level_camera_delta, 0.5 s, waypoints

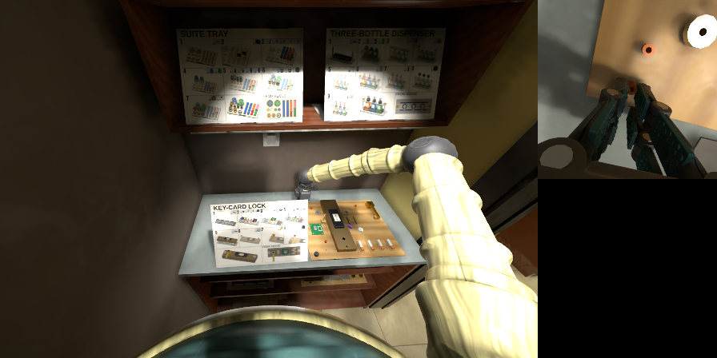R 192 811 698, 0 100 0, 5 0 -100, 11. Base. Camera 844, 0 65 76, 100 0 0

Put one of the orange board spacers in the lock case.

R470450500500500500495 B500500500
